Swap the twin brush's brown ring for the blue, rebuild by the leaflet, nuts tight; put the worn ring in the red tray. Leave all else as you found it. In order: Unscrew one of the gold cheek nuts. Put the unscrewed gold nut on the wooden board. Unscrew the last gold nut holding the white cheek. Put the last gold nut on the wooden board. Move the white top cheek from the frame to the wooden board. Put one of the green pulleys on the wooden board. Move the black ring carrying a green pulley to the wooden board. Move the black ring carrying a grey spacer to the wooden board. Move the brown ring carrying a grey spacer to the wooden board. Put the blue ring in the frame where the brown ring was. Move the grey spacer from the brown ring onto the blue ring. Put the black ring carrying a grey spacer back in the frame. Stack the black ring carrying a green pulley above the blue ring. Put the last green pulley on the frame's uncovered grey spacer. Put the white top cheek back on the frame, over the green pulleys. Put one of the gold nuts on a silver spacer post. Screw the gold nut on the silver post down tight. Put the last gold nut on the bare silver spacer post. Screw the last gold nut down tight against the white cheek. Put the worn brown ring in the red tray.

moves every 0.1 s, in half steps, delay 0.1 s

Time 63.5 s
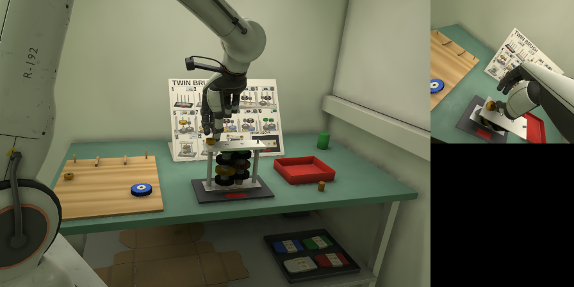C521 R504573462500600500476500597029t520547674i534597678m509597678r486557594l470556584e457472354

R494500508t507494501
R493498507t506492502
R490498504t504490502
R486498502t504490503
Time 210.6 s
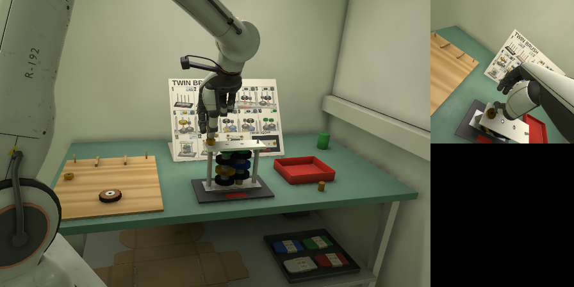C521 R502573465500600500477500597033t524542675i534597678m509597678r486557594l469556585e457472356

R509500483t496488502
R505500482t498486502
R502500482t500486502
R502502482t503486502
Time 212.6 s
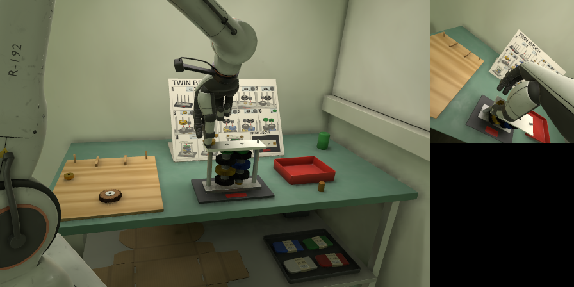C521 R499573456500600499477500597043t525533677i534597678m509597678r486557594l469556585e453470349

R493496512t497514497
R495496513t495512497
R498496513t493508498
R500498511t492502500
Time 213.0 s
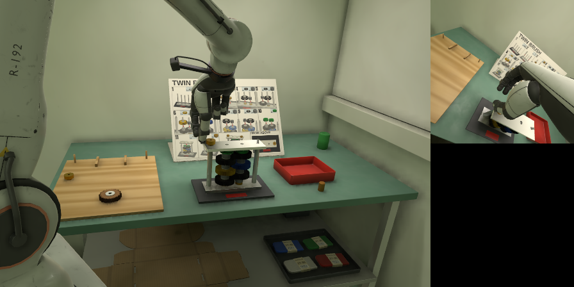C521 R497573459500600499477500597030t526545675i534597678m509597678r486557594l469556585e453470350

R501500510t493497501
R501498510t493495501
R501498510t493494501
R504498510t493493501
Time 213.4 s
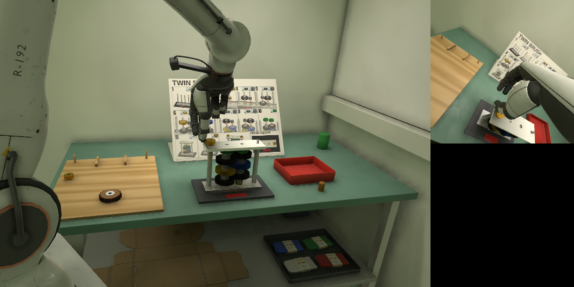C521 R496573461500600499478500597031t523544675i534597678m509597678r486557594l469556585e453471351

R508498509t493492501
R510498507t494491501
R510498505t495490501
R511498503t496490501
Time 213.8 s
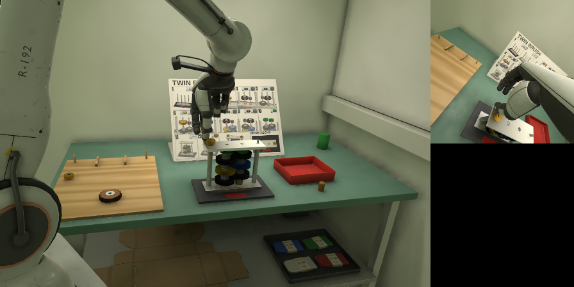C521 R497573464500600500477500597034t519541676i534597678m509597678r486557594l469556585e455471353

R511500503t497490501
R513500505t497490501
R511500500t498490501
R511500495t498490501
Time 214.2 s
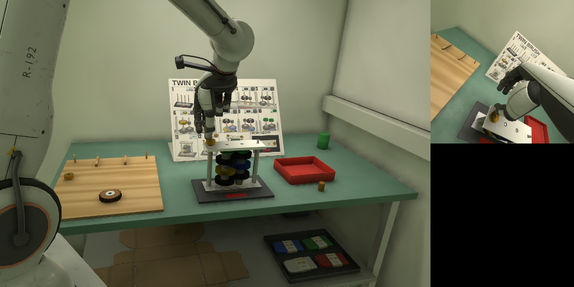C521 R499573466500600500477500597038t519537676i534597678m509597678r486557594l469556585e456472355

R513500491t499491501
R516500491t499490501
R516500491t498488502
R516500488
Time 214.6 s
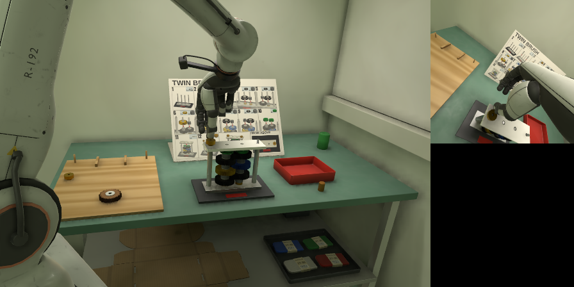C521 R501573465500600500477500597035t521540675i534597678m509597678r486557594l469556585e457472355

R515500486t498485502
R510502485t499484502
R503500483t503486502
R501502483
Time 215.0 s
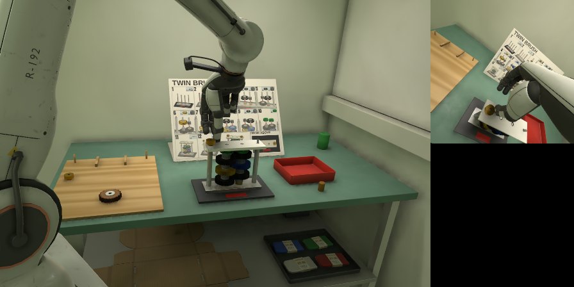C521 R504573464500600500477500597042t516534676i534597678m509597678r486557594l469556585e457472355

R501500483t507492501
R499500484t508496501
R499500484t509501500
R496500487t508505500
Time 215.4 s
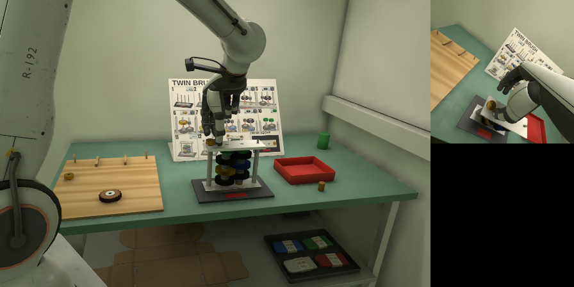C521 R504573461500600500477500597052t518524678i534597678m509597678r486557594l469556585e457472354

R495498489t507508500
R493498487t507509500
R493498487t507510499
R490498490t507511499
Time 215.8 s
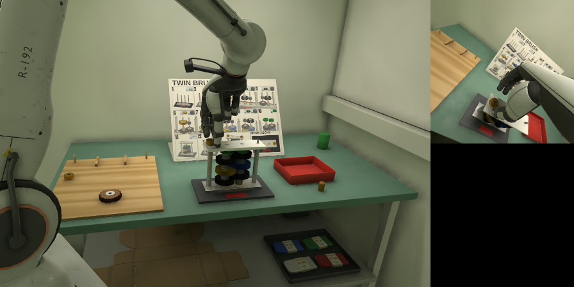C521 R504573458500600500477500597047t521528678i534597678m509597678r486557594l469556585e456471352

R488498493t506511498
R485496492t506511498
R483496494t505512498
R484498498t504513498
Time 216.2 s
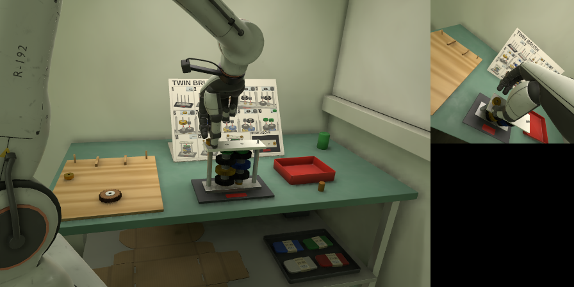C521 R502573456500600500477500597045t523531677i534597678m509597678r486557594l469556585e455471351

R486498502t503513498
R486496505t502513498
R486496505t500514498
R487496507t499514498
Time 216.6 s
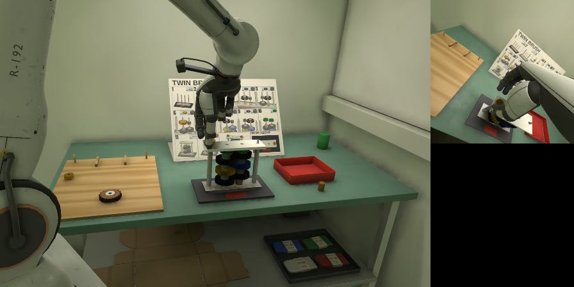C521 R500573456500600500477500597043t526533677i534597678m509597678r486557594l469556585e454470350

R490496510t497513497
R494496511t495511497
R495498513t494509498
R497498511t492505499
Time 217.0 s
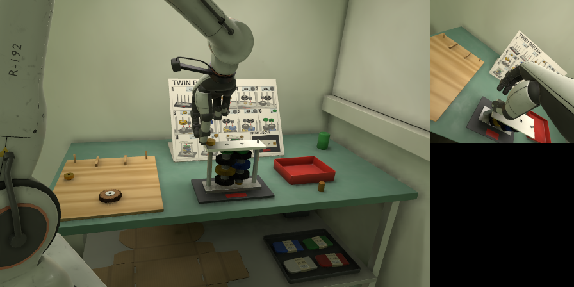C521 R497573458500600499477500597033t528542675i534597678m509597678r486557594l469556585e453470350

R497498511t492501500
R497498508t492496500
R494498505t492494501
R494496505t493494501
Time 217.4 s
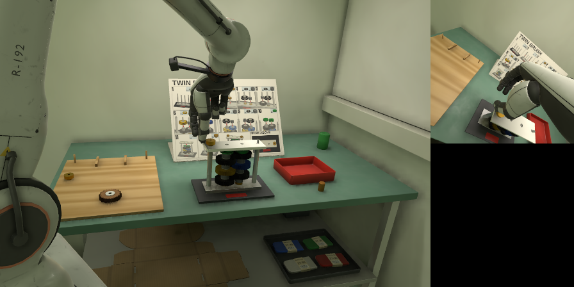C521 R496573460500600499477501597031t523544675i534597678m509597678r486557594l469556585e453470351

R494496505t494494501
R493498507t495494500
R493498507t496495500
Rt498496500
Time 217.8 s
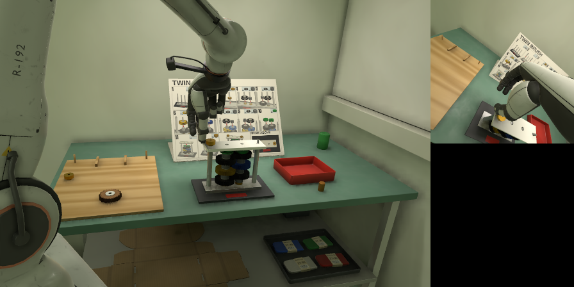C521 R494573462500600500477500597038t518537676i534597678m509597678r486557594l469556585e453470351

Rt500498500
R500498497
Rt502499501
R499498496t503500501i500498500m500499500
R496498481500490500500t503503500
R494498462500480500500t503514497i499493498m500494498r500500497l501500498
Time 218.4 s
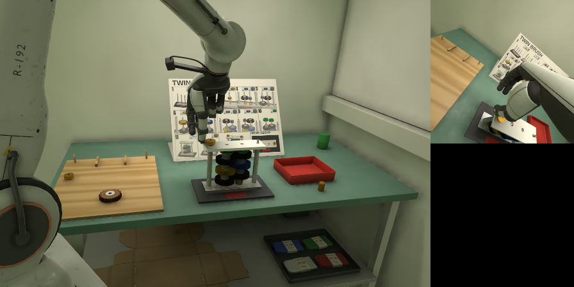C521 R494573462500600500477500597041t519534677i534596678m509597678r486557594l469556585e453470351

R503498453501474501500t501505499i500499500m500499500r500499500l501500500
R513498458501474501500t502511498i499496499m500496499r500500498l501500498
R524498467499474501500t500494501i501503501m500502501r500500502l500500501
R530498477497474500500m500502501
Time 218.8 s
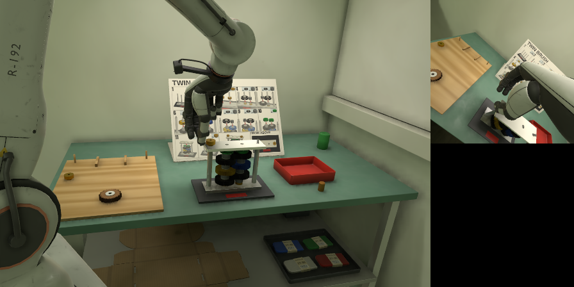C521 R494573454500600501461499592028t521543675i533593677m509593677r486557593l470556584e453470349

R536500491497474500500
R534502501499474501500t500497501
R524500502499482501500
hold
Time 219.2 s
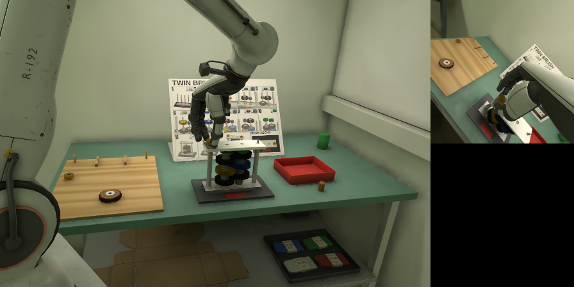C521 R501573452500600501443499582036t521538676i534595678m509595678r486557594l470556585e460473354

hold
hold
R500500500t500502500i500499500m500498500
R500502500t500508500i500493500m500493500
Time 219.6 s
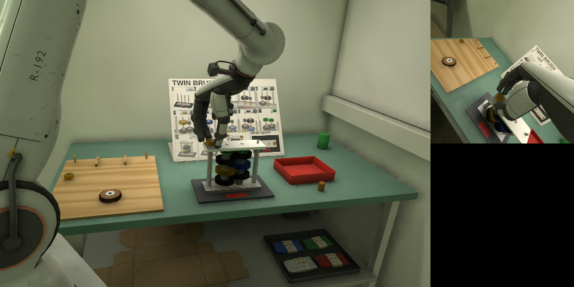C521 R502573452500600500441500581036t521537677i534595678m509595678r486557594l470556585e462474356

Rt500512500i500489500m500488500
Rt500505500i500495500m500497500
Rt501507498i499497499m500497499r500500498l501500499
Rt502518494i498494497m499492496r500500496l501500496
